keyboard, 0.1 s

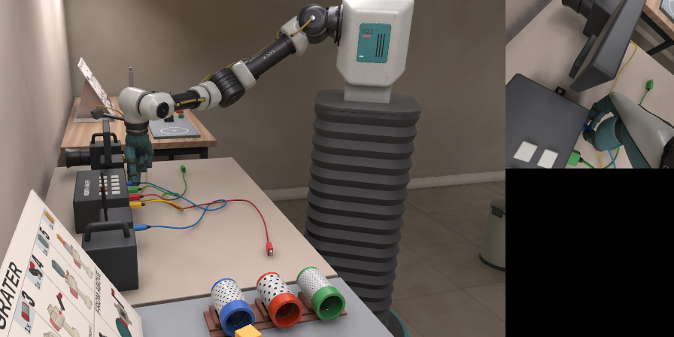R -320 447 1203, 8 88 -48, -16 48 86, 6, tips 11 36 124, 23 57 126, 4 57 125, -10 43 56, -22 42 51. Base. Camera 503, 1 32 95, 100 -4 0

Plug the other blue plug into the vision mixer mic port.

> x6 index 0 -1 -1 ring 0 0 -1
